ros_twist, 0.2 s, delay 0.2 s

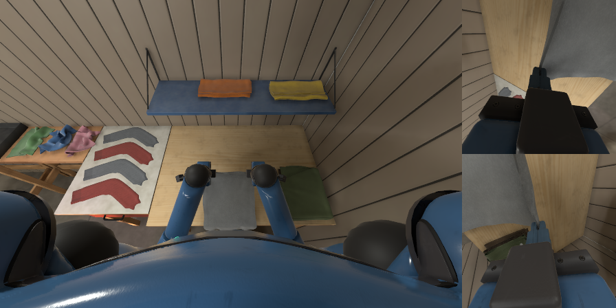R 404 -108 211, 47 0 -88, 88 0 47, 4. L 404 107 211, 47 0 -88, -88 0 -47, 3. Base. Head 0 58. Camera 98 0 858, 53 0 -85, 0 -100 0

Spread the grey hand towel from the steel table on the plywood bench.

right_twist: {linear: {x: 0.101, y: 0.000, z: -0.061}, angular: {x: 0.01, y: 0.17, z: 0.03}}
right_gripper: {position: 0.001}
left_twist: {linear: {x: 0.100, y: -0.001, z: -0.061}, angular: {x: 0.00, y: 0.17, z: -0.01}}
left_gripper: {position: 0.001}
cmd_vel: {linear: {x: 0.000, y: 0.000}, angular: {z: 0.00}}
head: {pan: 0.00, tilt: 0.00}
